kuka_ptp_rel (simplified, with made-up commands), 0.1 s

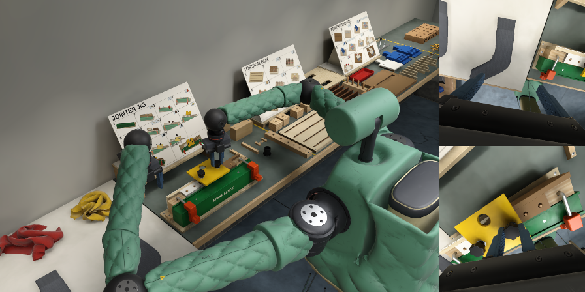R joints 89 26 -85 110 90 -94 103, 671 50 148, 0 0 -100, -33 -94 0, 28. L joints 103 77 -86 121 101 -103 45, 599 450 273, 0 0 -100, 0 -100 0, 110. Torso joints 628. Base. Camera -410 1044 1264, 60 -56 -58, -70 -72 -3

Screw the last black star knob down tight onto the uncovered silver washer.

R: PTP_REL {A1 -0.95, A2 0.05, A3 -0.42, A4 0.30, A5 -1.53, A6 0.42, A7 12.29}
R: GRIP(14.2)
L: PTP_REL {A1 -0.86, A2 0.37, A3 -0.58, A4 0.50, A5 -0.90, A6 1.14, A7 -0.10}
SET_torso({t1 13.6})
